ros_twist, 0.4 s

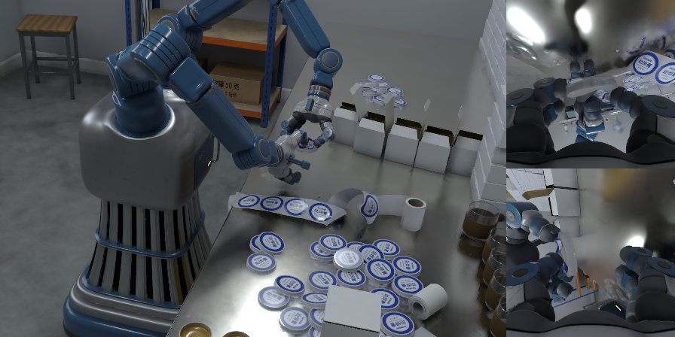R 477 -164 80, 38 83 -40, -18 -36 -92, 69, tips 0 -47 115, 15 45 117, -15 45 117. L 493 -127 115, -9 -63 -77, 94 -30 15, 54, tips 0 35 108, 16 -35 110, -15 -48 114. Camera 639 -1519 803, -17 85 -49, 97 23 6

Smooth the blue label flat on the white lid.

right_twist: {linear: {x: -0.004, y: 0.039, z: -0.003}, angular: {x: 0.00, y: 0.00, z: 0.00}}
right_gripper: {position: 0.069}
right_thumb: {thumb_x: 0.000, thumb_y: 0.000, thumb_z: 0.000}
right_index: {index_x: 0.000, index_y: 0.000, index_z: 0.000}
right_middle: {middle_x: 0.000, middle_y: 0.000, middle_z: 0.000}
left_twist: {linear: {x: 0.000, y: 0.000, z: 0.000}, angular: {x: 0.00, y: 0.00, z: 0.00}}
left_gripper: {position: 0.039}
left_thumb: {thumb_x: 0.000, thumb_y: 0.000, thumb_z: 0.000}
left_index: {index_x: 0.000, index_y: 0.000, index_z: 0.000}
left_middle: {middle_x: 0.000, middle_y: 0.000, middle_z: 0.000}
